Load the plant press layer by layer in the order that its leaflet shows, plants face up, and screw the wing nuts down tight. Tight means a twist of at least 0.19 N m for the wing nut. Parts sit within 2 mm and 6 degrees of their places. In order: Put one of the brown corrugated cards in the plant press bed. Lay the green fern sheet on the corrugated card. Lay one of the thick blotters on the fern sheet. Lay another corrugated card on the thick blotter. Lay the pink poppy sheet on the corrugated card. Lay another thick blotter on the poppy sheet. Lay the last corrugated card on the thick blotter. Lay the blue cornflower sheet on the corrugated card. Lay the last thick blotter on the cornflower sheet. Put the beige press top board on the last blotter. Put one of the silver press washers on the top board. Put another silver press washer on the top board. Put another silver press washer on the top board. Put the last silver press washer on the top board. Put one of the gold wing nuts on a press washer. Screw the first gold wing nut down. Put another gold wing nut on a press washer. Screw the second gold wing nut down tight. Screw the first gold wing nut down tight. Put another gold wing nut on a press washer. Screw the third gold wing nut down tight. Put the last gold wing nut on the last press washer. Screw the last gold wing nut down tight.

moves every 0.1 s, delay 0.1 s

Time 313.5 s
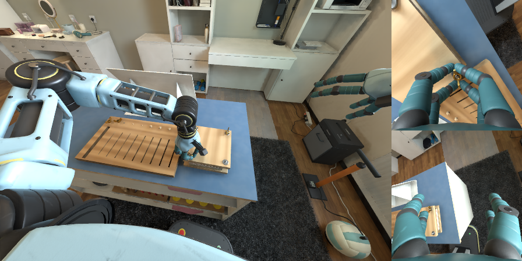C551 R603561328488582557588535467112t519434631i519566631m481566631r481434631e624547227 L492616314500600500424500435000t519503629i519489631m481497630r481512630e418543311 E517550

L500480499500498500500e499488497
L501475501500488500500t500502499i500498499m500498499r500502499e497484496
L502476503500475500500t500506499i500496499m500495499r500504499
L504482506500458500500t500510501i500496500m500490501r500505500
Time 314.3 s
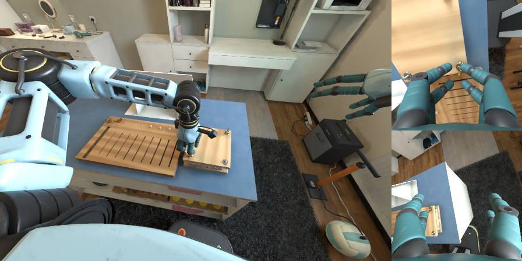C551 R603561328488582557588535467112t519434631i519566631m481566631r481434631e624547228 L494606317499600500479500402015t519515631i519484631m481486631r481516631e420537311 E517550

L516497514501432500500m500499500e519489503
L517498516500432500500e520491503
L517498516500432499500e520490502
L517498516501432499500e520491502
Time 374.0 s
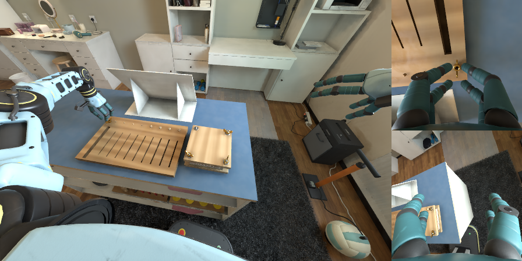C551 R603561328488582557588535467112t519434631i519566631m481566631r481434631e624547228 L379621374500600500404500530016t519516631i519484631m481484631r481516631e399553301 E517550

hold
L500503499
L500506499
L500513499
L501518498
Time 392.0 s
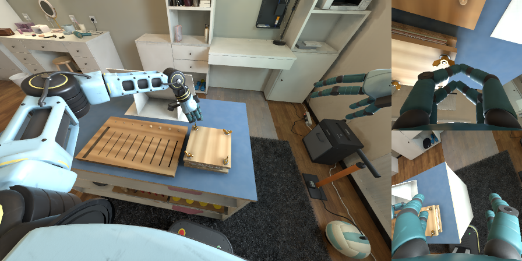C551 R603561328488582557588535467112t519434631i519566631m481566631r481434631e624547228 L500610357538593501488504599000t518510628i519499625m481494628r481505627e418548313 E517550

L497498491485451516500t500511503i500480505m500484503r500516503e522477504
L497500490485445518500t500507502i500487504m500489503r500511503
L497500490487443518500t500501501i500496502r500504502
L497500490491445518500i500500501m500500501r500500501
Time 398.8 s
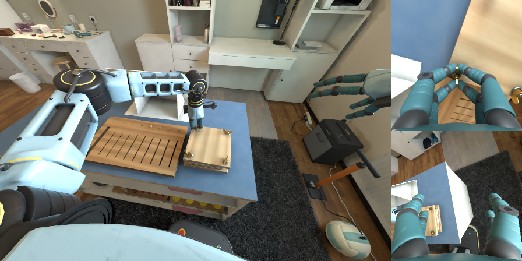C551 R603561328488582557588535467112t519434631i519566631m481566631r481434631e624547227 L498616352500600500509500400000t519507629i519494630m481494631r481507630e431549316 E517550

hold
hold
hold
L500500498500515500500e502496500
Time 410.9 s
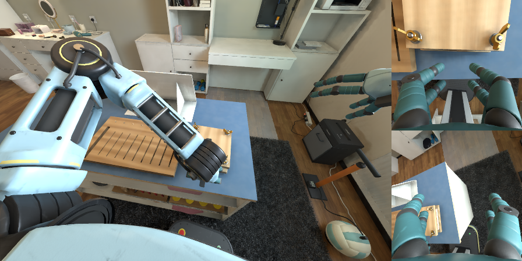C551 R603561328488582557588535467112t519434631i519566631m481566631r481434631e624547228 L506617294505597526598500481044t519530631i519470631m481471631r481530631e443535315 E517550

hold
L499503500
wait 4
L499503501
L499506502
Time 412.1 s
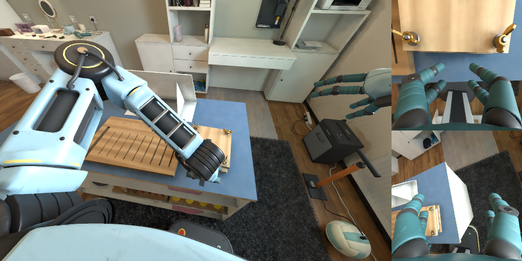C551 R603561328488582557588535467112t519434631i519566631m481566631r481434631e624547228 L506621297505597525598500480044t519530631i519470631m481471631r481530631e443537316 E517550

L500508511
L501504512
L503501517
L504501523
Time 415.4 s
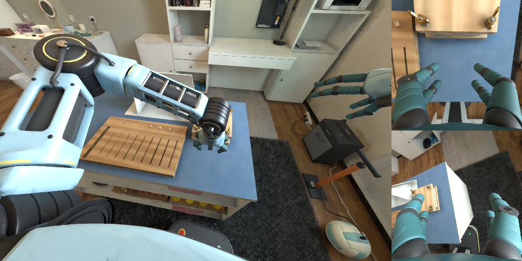C551 R603561328488582557588535467112t519434631i519566631m481566631r481434631e624547228 L512605315505596526599499483060t519538631i519462631m481462631r481538631e437530313 E517550

L495485479e498488495
L497493489
hold
hold
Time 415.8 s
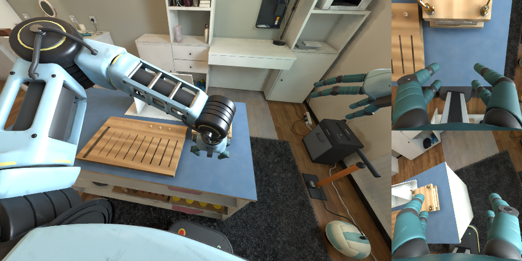C551 R603561328488582557588535467112t519434631i519566631m481566631r481434631e624547228 L511600308504597526599500483060t519538631i519462631m481462631r481538631e437527312 E517550

hold
hold
hold
hold
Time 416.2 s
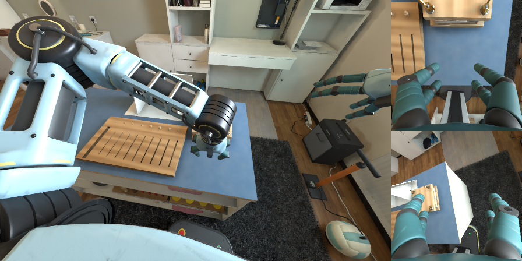C551 R603561328488582557588535467112t519434631i519566631m481566631r481434631e624547228 L511600308504597525599500483060t519538631i519462631m481462631r481538631e437527312 E517550

hold
hold
hold
hold
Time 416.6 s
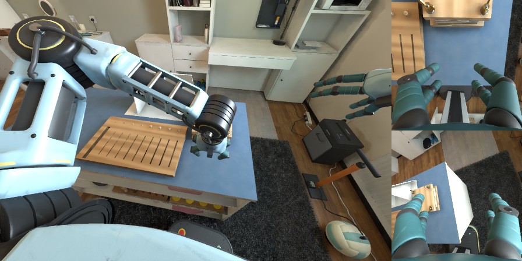C551 R603561328488582557588535467112t519434631i519566631m481566631r481434631e624547228 L511600308504597525599500483060t519538631i519462631m481462631r481538631e437527312 E517550

done
